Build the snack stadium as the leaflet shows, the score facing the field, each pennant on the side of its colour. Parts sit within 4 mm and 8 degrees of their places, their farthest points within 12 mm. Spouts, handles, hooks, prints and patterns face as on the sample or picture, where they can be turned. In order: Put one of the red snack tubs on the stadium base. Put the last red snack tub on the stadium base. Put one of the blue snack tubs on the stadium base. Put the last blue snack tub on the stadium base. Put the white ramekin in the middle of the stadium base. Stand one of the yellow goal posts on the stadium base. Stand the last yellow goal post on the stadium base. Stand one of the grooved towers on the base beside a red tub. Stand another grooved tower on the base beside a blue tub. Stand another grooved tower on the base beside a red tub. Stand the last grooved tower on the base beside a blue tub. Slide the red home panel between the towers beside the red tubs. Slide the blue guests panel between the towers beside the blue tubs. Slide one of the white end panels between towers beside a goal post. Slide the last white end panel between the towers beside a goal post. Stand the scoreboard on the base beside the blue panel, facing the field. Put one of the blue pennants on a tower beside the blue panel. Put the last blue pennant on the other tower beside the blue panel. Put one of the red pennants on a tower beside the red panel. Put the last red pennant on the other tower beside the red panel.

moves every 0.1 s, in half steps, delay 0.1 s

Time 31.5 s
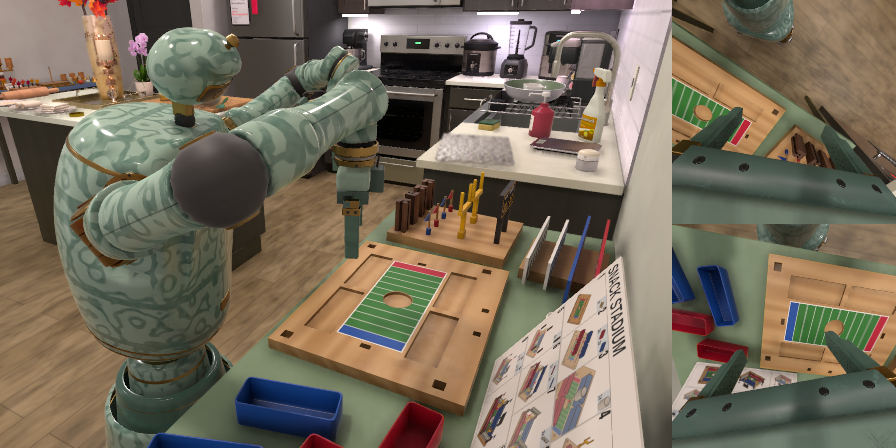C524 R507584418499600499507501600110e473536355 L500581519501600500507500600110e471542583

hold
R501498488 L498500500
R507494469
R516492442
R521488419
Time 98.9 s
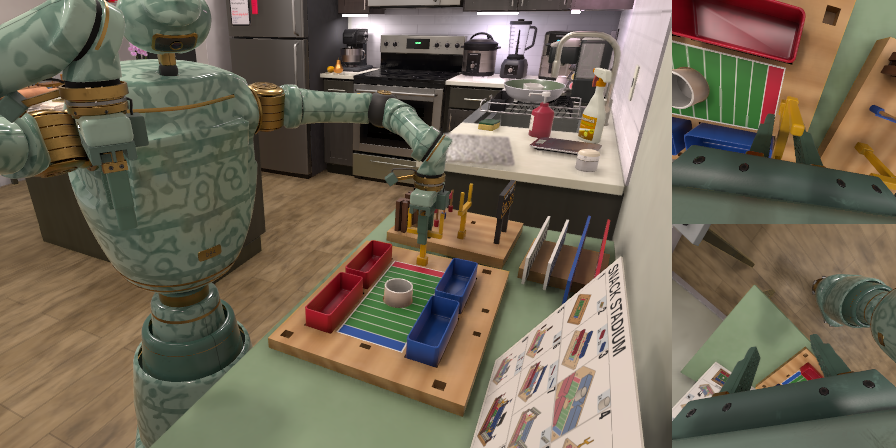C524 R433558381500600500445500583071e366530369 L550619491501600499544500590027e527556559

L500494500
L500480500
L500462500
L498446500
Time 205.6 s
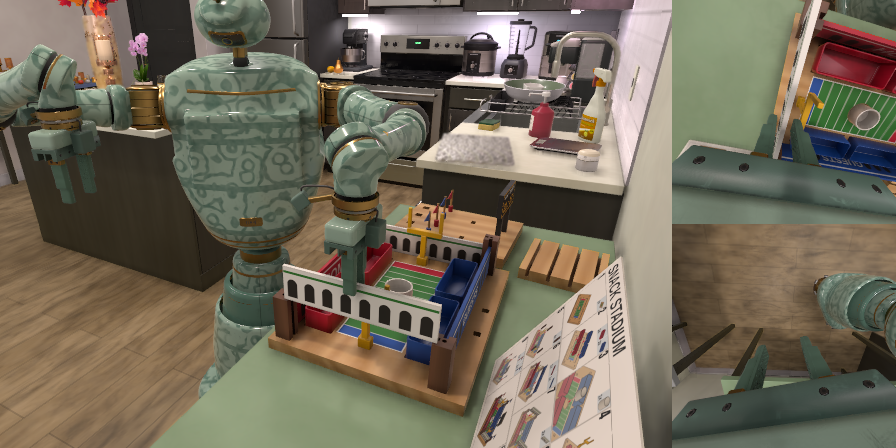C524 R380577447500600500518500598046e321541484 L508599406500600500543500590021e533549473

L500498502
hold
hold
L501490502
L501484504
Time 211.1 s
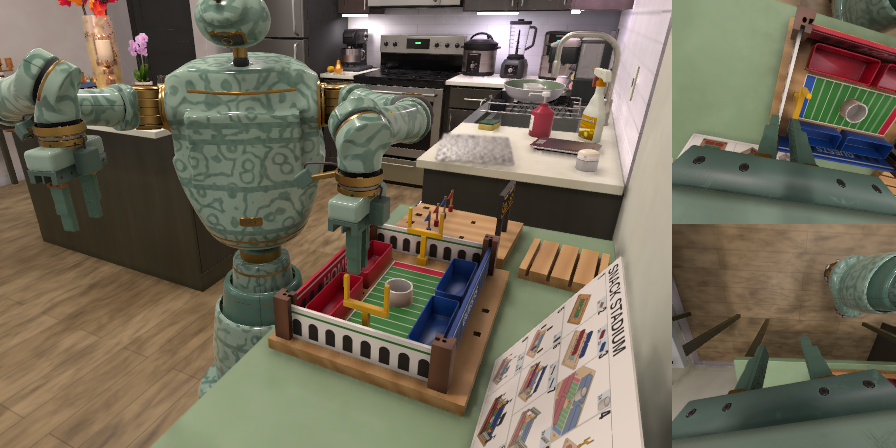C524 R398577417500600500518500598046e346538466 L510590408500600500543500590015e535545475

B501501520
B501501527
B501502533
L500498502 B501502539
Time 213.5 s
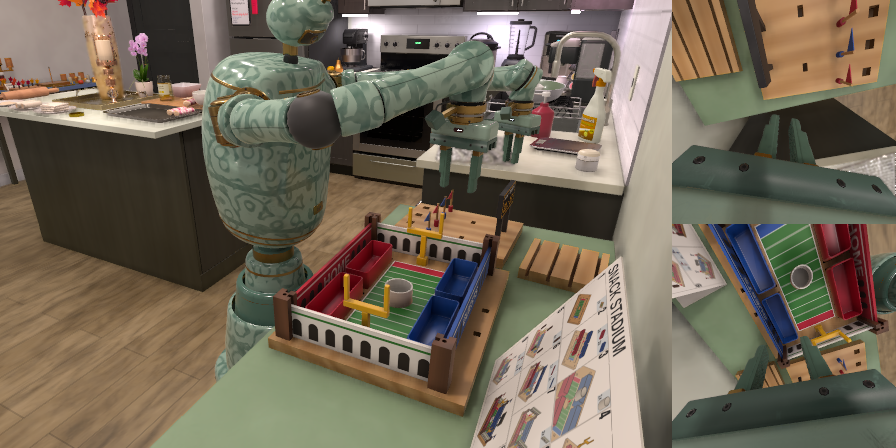C524 R561577463500600500418500558046e495538436 L616590560500600500436500577015e566545611

B502504568
B502504563
B502504558
B502503553
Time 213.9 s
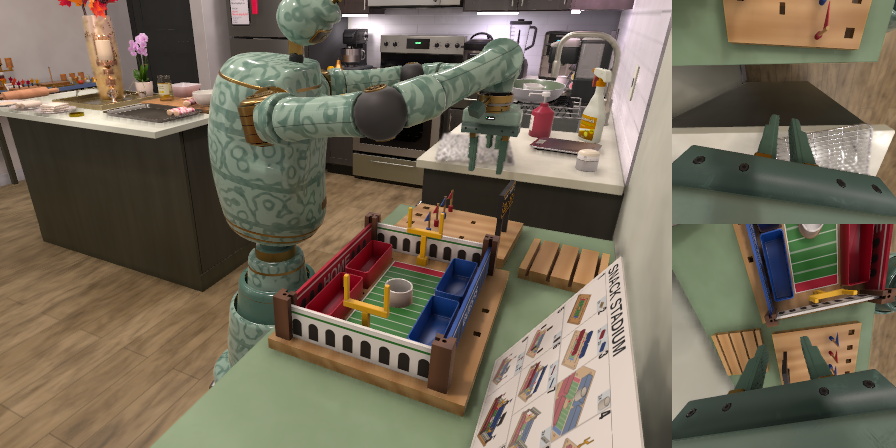C524 R580577490500600500408500540046e521538450 L614590596500600500422500562015e555545636

B502502547
B501502542
B501502536
B501502528
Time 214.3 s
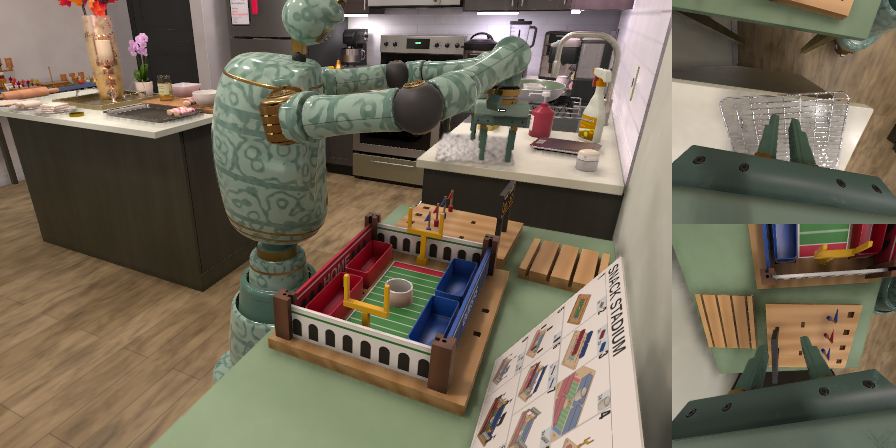C524 R590577511500600500403500526046e537538463 L608590621500600500413500550015e544545651

B501501522
B500501515
B500500508
hold
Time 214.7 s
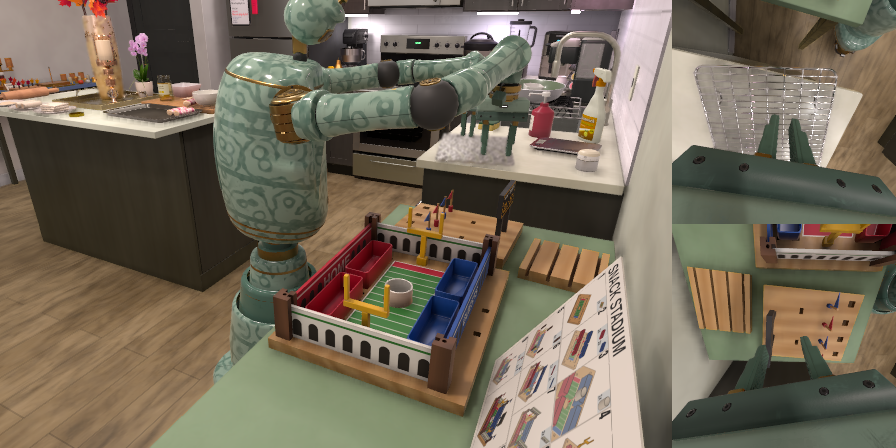C524 R594577521500600500402500519046e544538470 L604590633500600500410500544015e538545658

hold
hold
hold
hold
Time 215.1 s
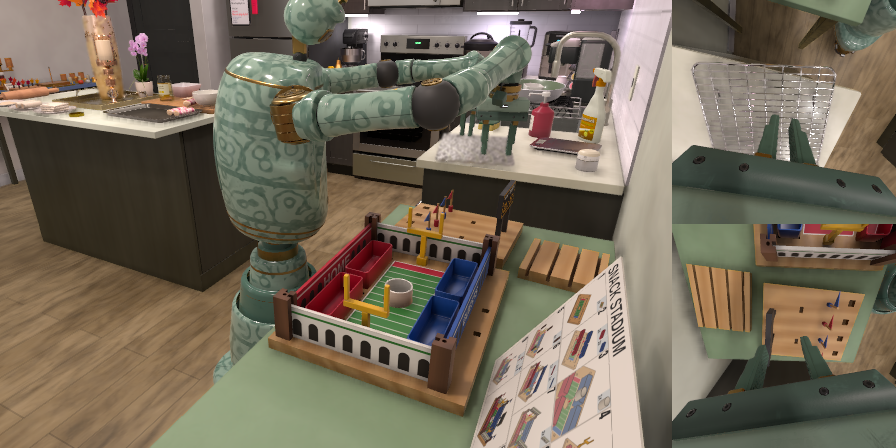C524 R594577521500600500402500518046e545538470 L604590633500600500410500543015e537545659

R511510505500510500489 L481492502500508500500
R526522512500520500500 L460486503500518500500
R542536522500532500500 L434478509500528500500
R551548526500540500500 L413470511500538500500
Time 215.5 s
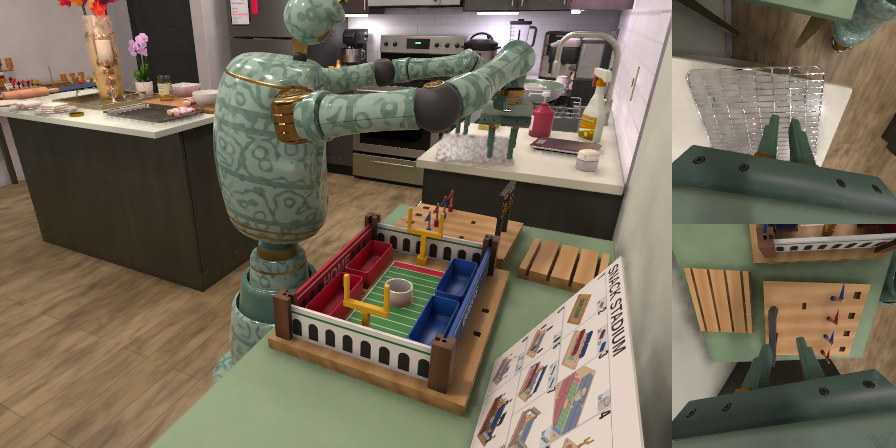C524 R598580523500600500404500528035e546539472 L598588633500600500414500551015e535544663

R544560521500534500500 L397464511500544502500
R528564513500524498500 L388462513500548502500
R513556505 L384460512500550502500
R504540501500504498500 L387460510499550504500
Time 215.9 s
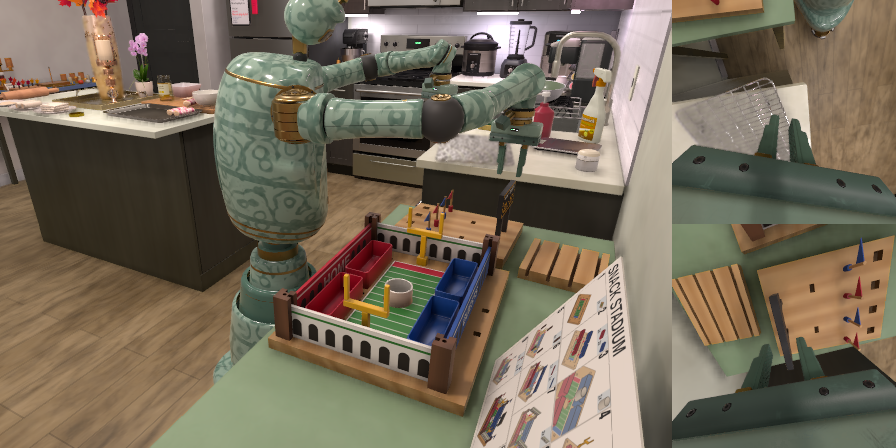C524 R606594527499600500413500549035e550547481 L576581636501600501436501577015e523541679

R500522500 L394464512499546504500
L407472511499540504500
L435494507500528502500
L467514502500514502500e482516514
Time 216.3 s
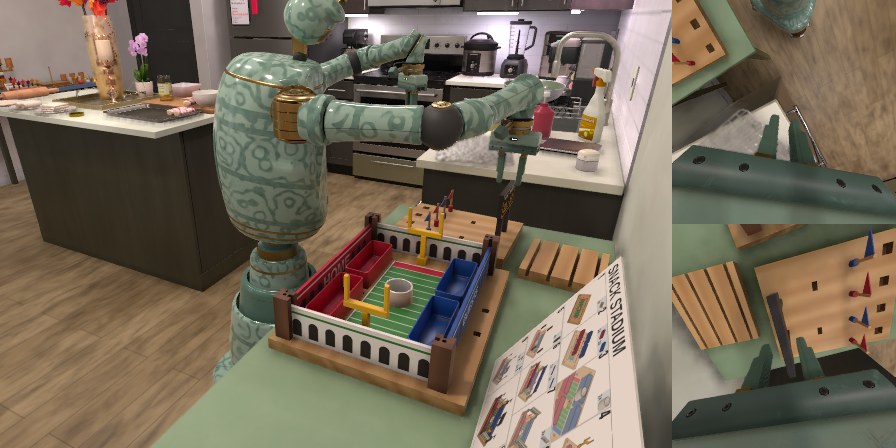C524 R606598527500600500413500550035e551550481 L556575639501600500463500593015e510538689

L485514501e497514503
L496504501500502502500
L498498500
hold
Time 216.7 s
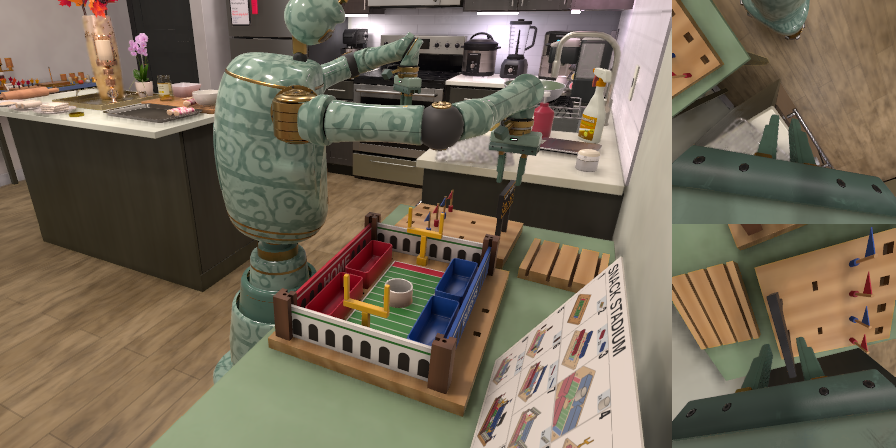C524 R606598527500600500413500550035e551550481 L553577639500600500467500594015e507540691

R500502500
R500512500
R500524500
R500532500498500500500
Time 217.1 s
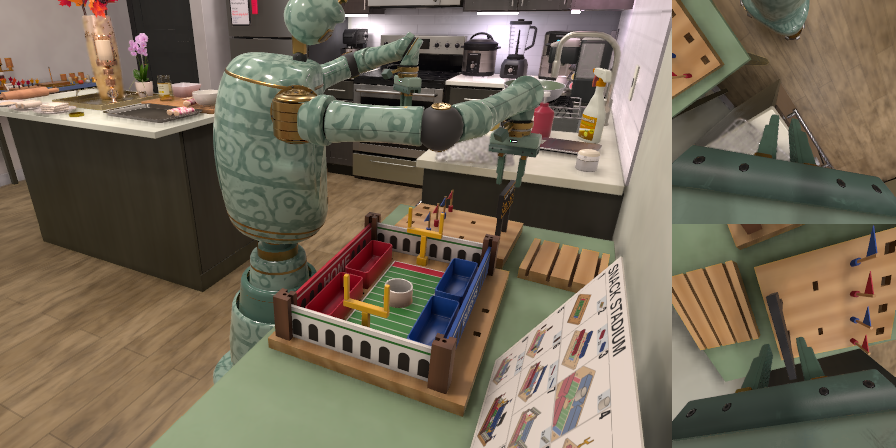C524 R606600527500600500413500549035e551551481 L553577639500600500467500594015e507540691

R500536500
R498530500
R498518500500500500465
R498508500
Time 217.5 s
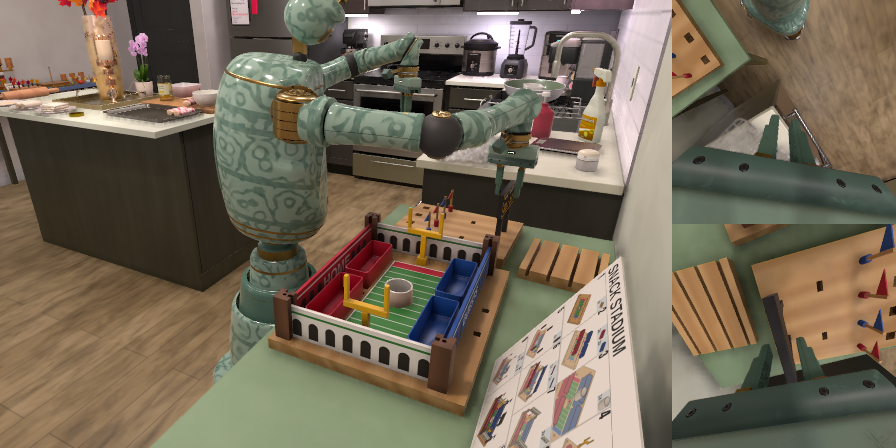C524 R606606527500600499413500550035e551555481 L553577639500600500467500594015e507540691

hold
hold
hold
hold
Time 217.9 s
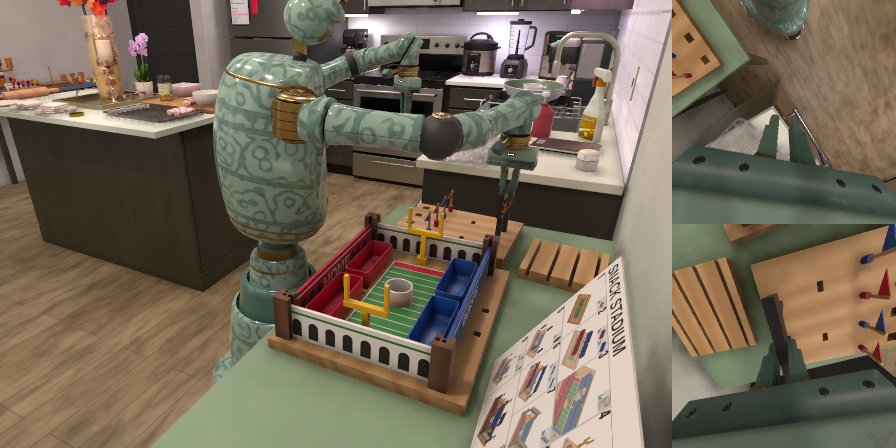C524 R606607527500600499413500549012e550556481 L553577639500600500467500594015e507540691

R500496500
R500482500
R498462500
R498442501
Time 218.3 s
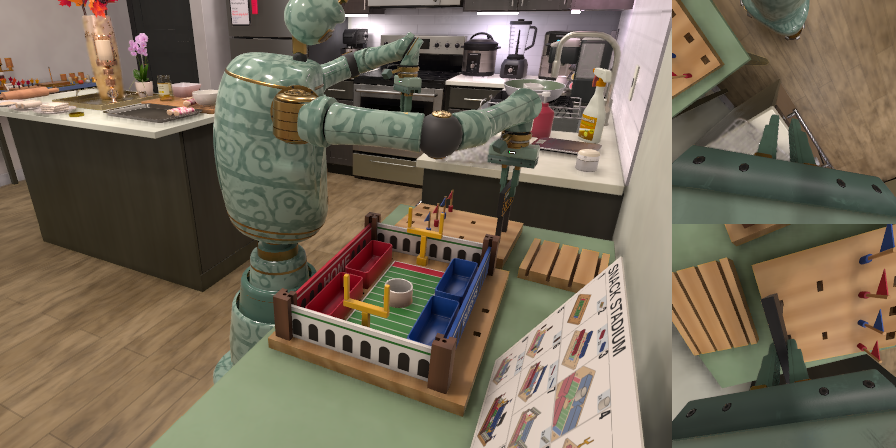C524 R607605527500600499413501549012e551555481 L553577639500600500467500594015e507540691

R498426500
R495410495500494500500
R493400488500488500500
R484414470500470500500
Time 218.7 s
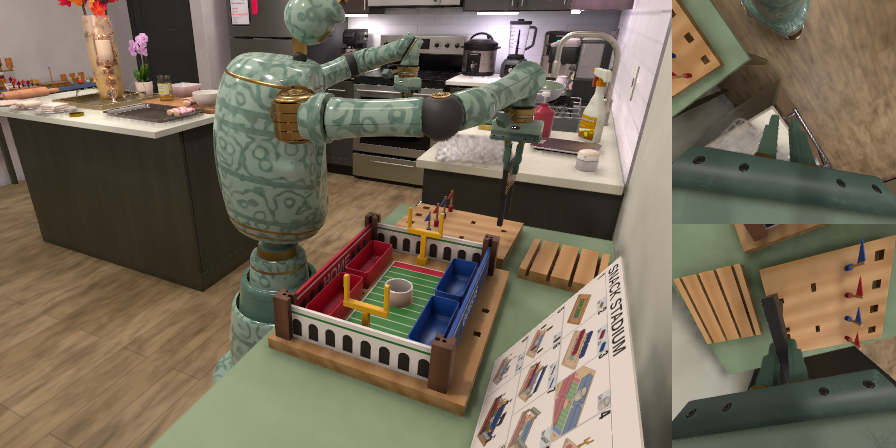C524 R606588527500600499412501547012e551546481 L553577639500600500467500594015e507540691

R479442450500450500500
R476470437500440500500
R476490435500438500500
R474498436500438502500
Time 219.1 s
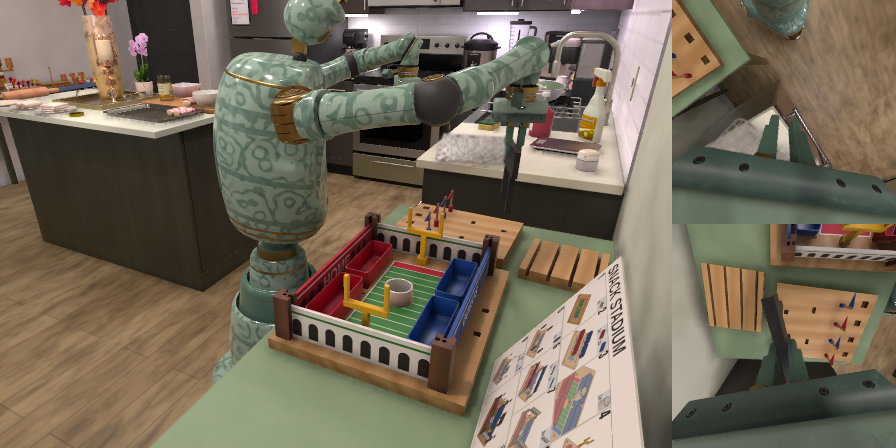C524 R602577516501600500401501512012e546537473 L553577639500600500467500594015e507540691

R474498436500436502500
R474498436500438500500
R474500436500438500500
R474498436500436500500
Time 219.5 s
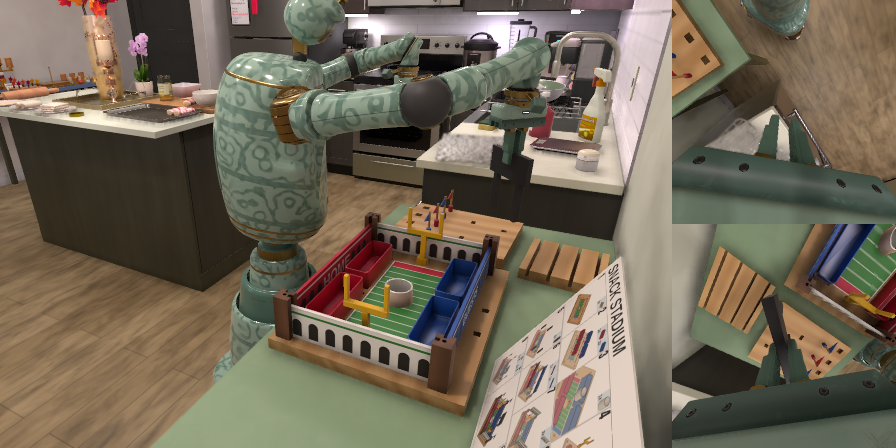C524 R597577502500600500406500465012e539535461 L553577639500600500467500594015e507540691

R474498436498436500500
R476498437498438500500
R476498437500436500500
R474498436500436500500
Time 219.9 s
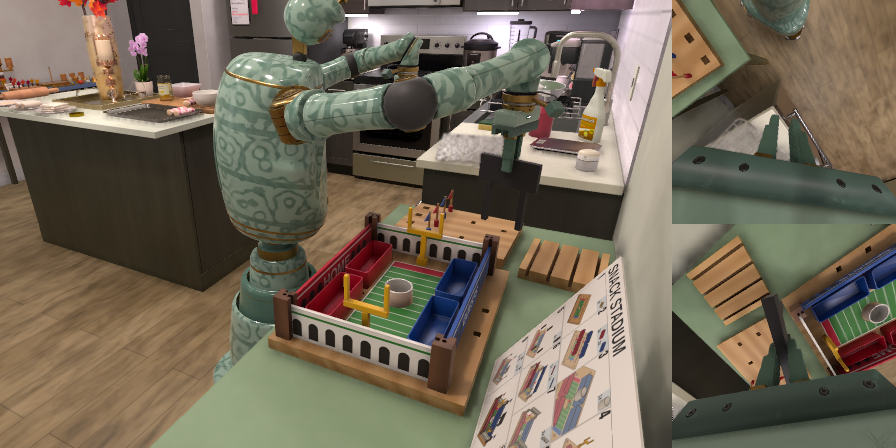C524 R591577486500600500438500422012e529534449 L553577639500600500467500594015e507540691

R474500436500438500500
R474498436500438500500
R474498436498436500500
R474500436498436500500
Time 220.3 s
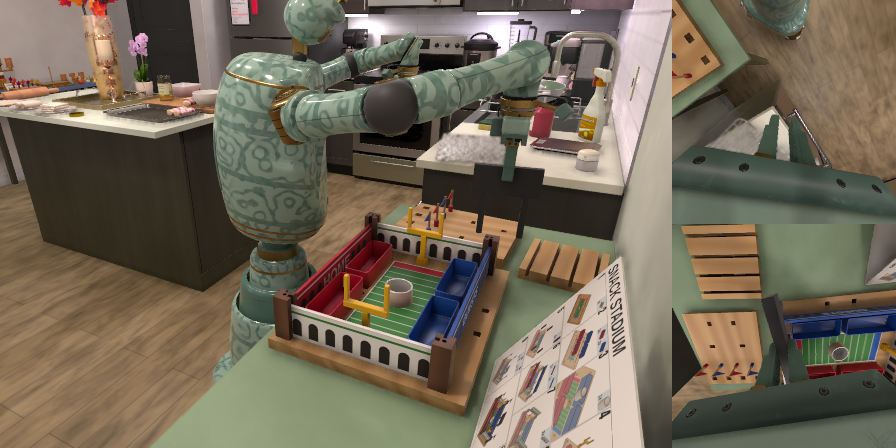C524 R586577474500600500474500403012e522534443 L553577639500600500467500594015e507540691

R475500439500438500500
R476498437500438500500
R476498437498436500500
R474498436498436500500
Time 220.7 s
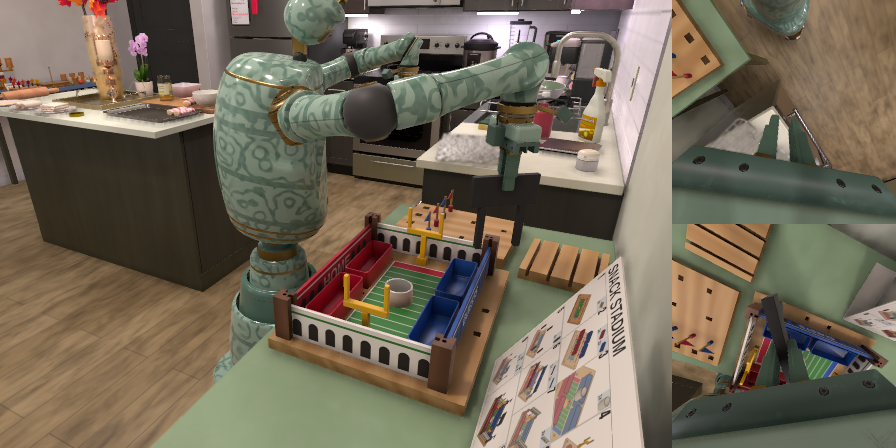C524 R580577460500600500521500402012e513535438 L553577639500600500467500594015e507540691

R474500436500438500500
R474506436500438500500
R475512439498436500500
R477526441498440500500
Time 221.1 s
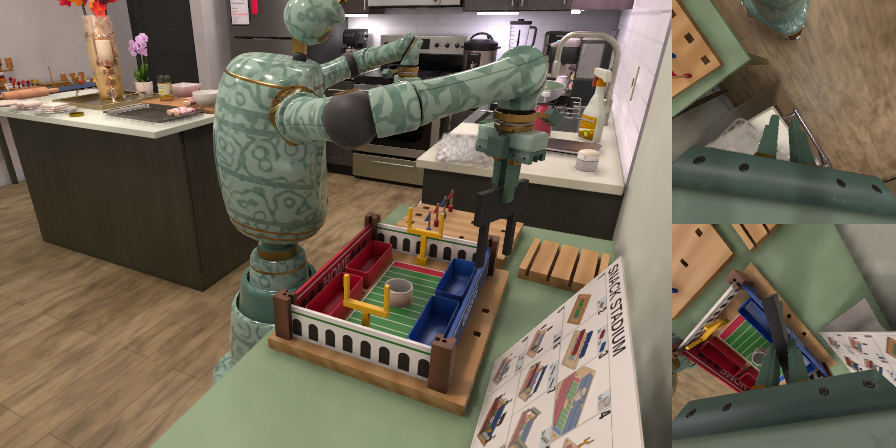C524 R575578446500600500564500423012e506537433 L553577639500600500467500594015e507540691

R479540448500446500500
R485550459500460500500
R488558471498470500500
R492560482498482500500
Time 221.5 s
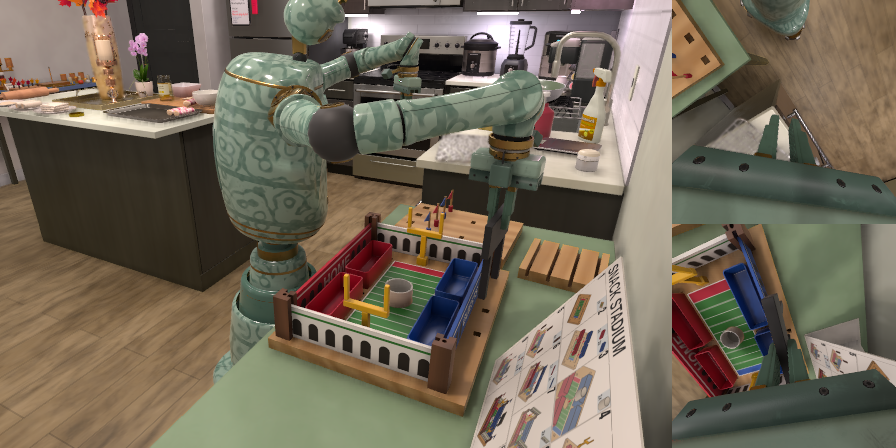C524 R571588436500600500587500450012e500542430 L553577639500600500467500594015e507540691

R494560490500490500500
R497552495500496500500
R499542498
R500522500
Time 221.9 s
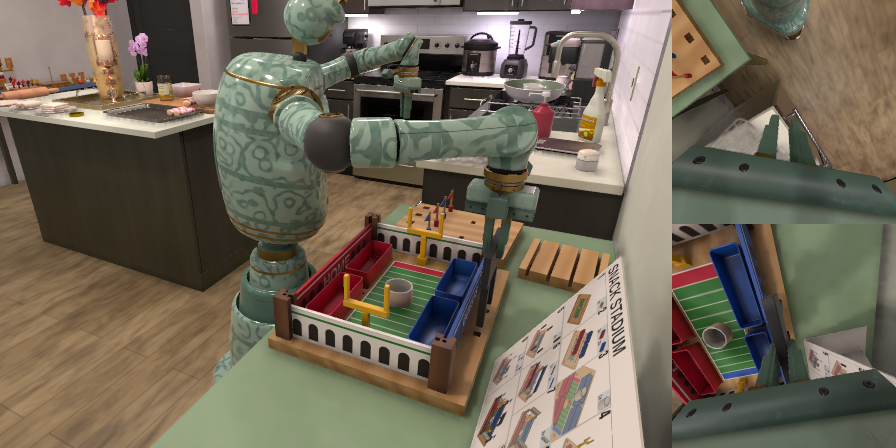C524 R570600434500600500590500456012e498546429 L553577639500600500467500594015e507540691

hold
hold
R498502501
R495508503
R495510503
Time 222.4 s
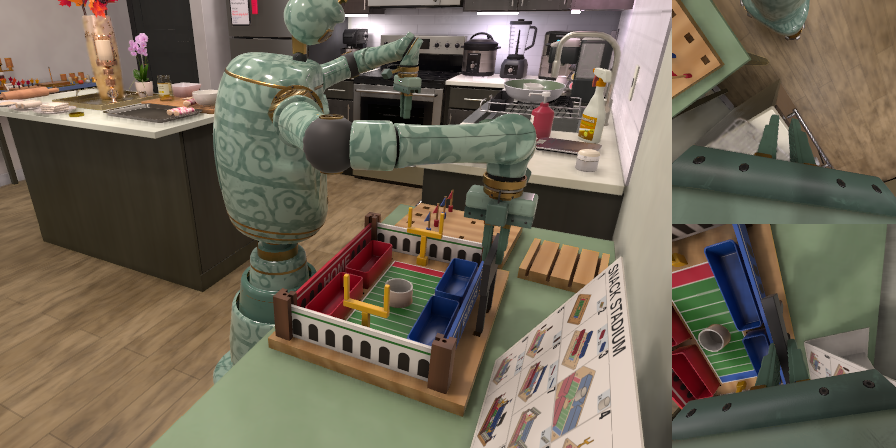C524 R570602434500600500590500456012e498546429 L553577639500600500467500594015e507540691

R498508501
R498506500
R498506500
R500510500
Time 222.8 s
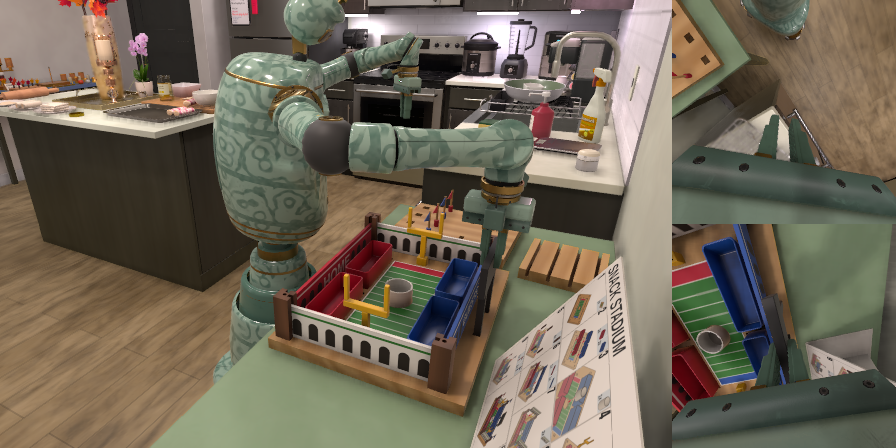C524 R570605434500600500590500456012e497547429 L553577639500600500467500594015e507540691

R500516500
R500518500
R500520500
R500520500
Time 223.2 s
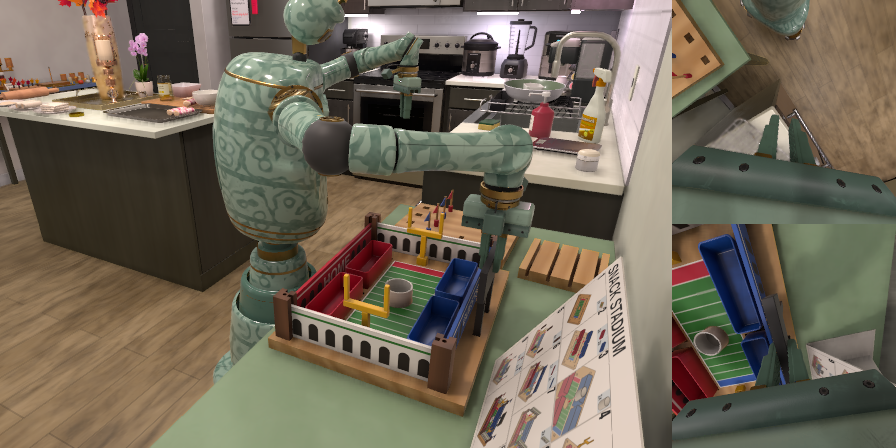C524 R570607434500600500590500456012e497547429 L553577639500600500467500594015e507540691

R498520500
R498522500
hold
hold
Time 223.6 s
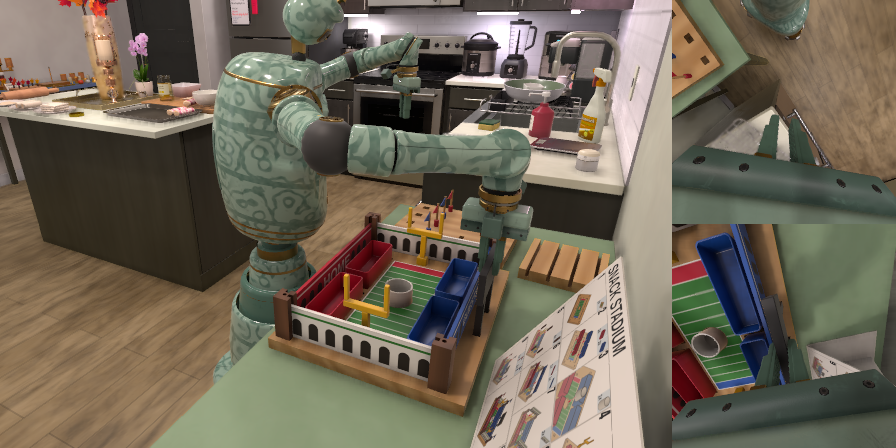C524 R570608435500600500590500456012e497548429 L553577639500600500467500594015e507540691

hold
R498508500
R498502500500500502514
R500500500
R500500500500500500500
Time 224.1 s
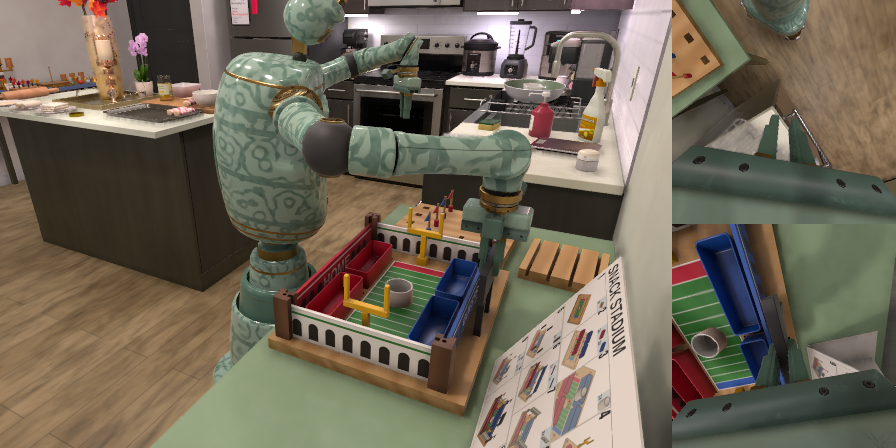C524 R570609434500600500590500456013e497548429 L553577639500600500467500594015e507540691

hold
R498496500
R498486500
R500472500
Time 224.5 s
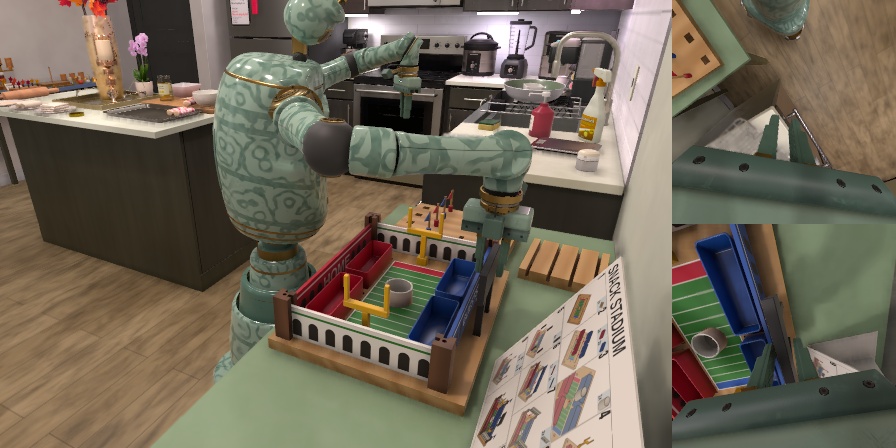C524 R570609434500600500590500456026e497548429 L553577639500600500467500594015e507540691

R498460500
R498454501
R498448500
R500444500
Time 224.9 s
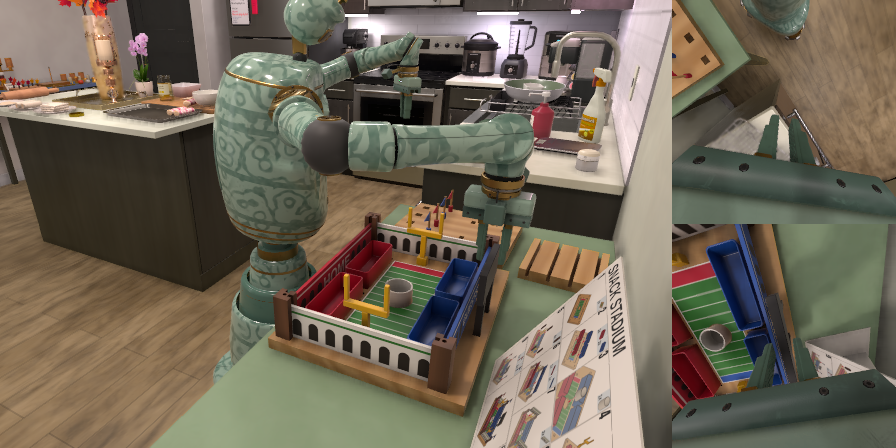C524 R569600434500600500590500456026e497546429 L553577639500600500467500594015e507540691

R500454502
R500468502
R500482500
hold
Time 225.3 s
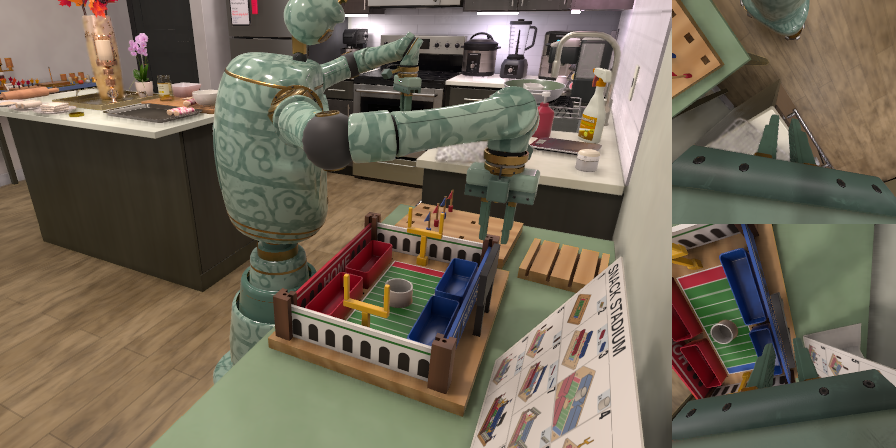C524 R570591435500600500590500456026e498545429 L553577639500600500467500594015e507540691

hold
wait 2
R503500505502498499500
R509498512503496497500e503492505
R516496520503494495500e507490506
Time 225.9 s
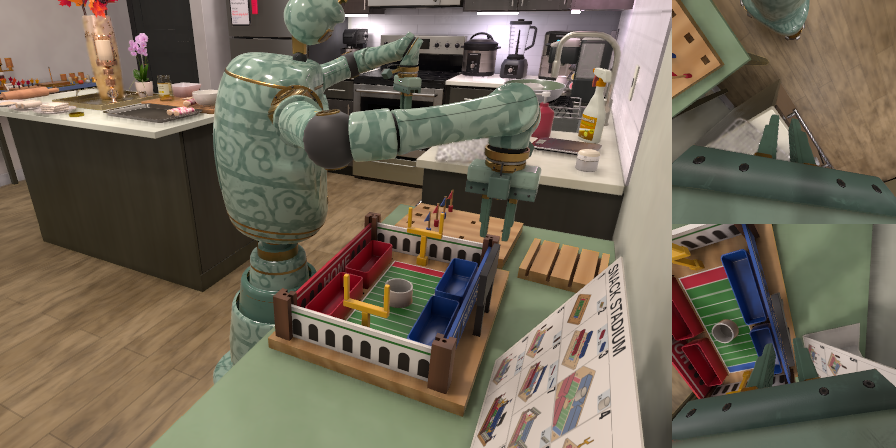C524 R570591435500600501590500457026e498545430 L553577639500600500467500594015e507540691

R524494530506494493500e513488507
R532496540509492490500e515490506
R539492552511490488500
R541492561515490487500
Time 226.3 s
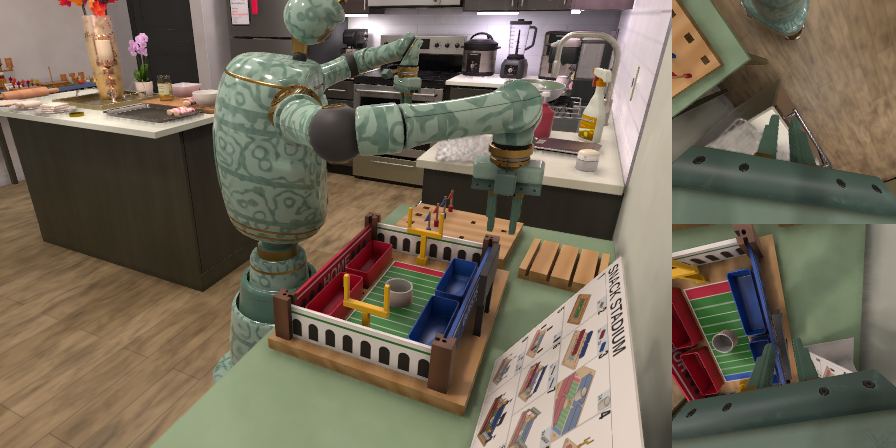C524 R575590441505600505592497461026e500542431 L553577639500600500467500594015e507540691

R546488574518490484500
R551486588521490482500e525486514
R554482603525490481500e529484515
R555476616531492481500e535486518
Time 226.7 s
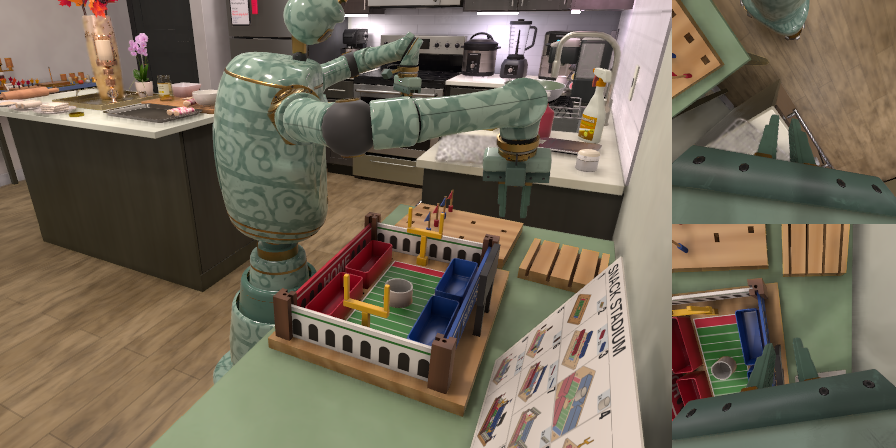C524 R585588457515597518594492468026e506540433 L553577639500600500467500594015e507540691

R554472628538494480500e534484520
R554466640541496481500e538484523
R551458650547500484500e539490526
R546454653550504487500e541492528
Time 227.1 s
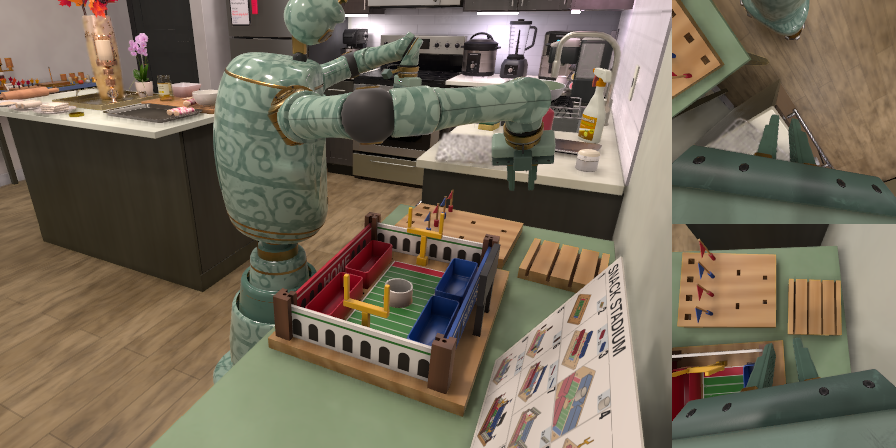C524 R598582484526587542594487469026e514536438 L553577639500600500467500594015e507540691

R544448656555508492500e544492533
R540442653558514497500e541494534
R539438649561520502500e544496539
R537440640562524508500e544500539
